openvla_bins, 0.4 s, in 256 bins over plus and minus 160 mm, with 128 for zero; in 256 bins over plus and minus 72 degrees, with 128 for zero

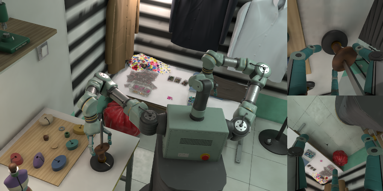R 344 -15 1717, -8 78 62, -100 -8 -3, 142, tips 0 -82 147, 71 41 147, -71 41 147. L -224 247 1421, 13 89 44, 95 -24 21, 93, tips 0 58 147, 42 -24 147, -49 -29 147. Base. Camera 1191, 8 -78 -62

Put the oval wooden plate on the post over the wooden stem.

128 128 128 128 128 128 255 128 128 128 128 128 128 128 128 128 127 136 135 128 128 128 144 128 128 128 128 128 128 128 128 128 128 128 128
